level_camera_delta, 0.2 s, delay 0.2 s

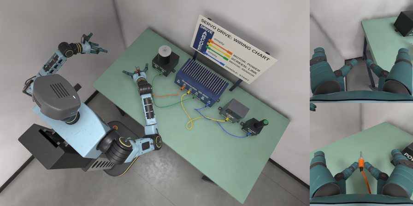R -121 1102 592, -27 48 83, 95 0 31, 112, tips 19 -86 120, 19 73 126, -19 13 131, -19 -14 132. L -372 1043 747, 66 53 54, 63 0 -77, 112, tips 19 86 120, 19 -86 120, -19 -18 131, -19 18 131. Base. Camera 1187, 0 95 31, 100 0 0

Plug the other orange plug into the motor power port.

R528470490488545499500t500501501i500500500m500485494r500515494 L500500500500500500500t500499501m500500500r500501500
